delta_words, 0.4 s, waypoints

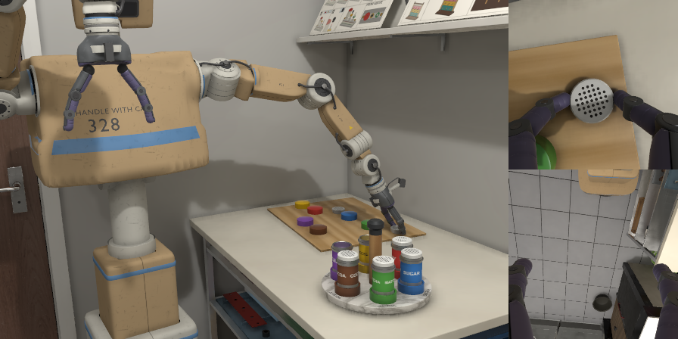R -265 99 962, 0 100 0, 88 0 48, 126, tips 0 -74 146, 0 74 147. L 428 543 1596, 45 89 9, 20 0 -98, 44, tips 0 29 146, 0 -31 147. Base. Camera 568, -1 21 98, 100 4 0

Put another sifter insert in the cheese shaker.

R near 1 tipaway 0 L left 2 up 12 near 4 tipaway 0 close 17t500488496i500520495 B500500499
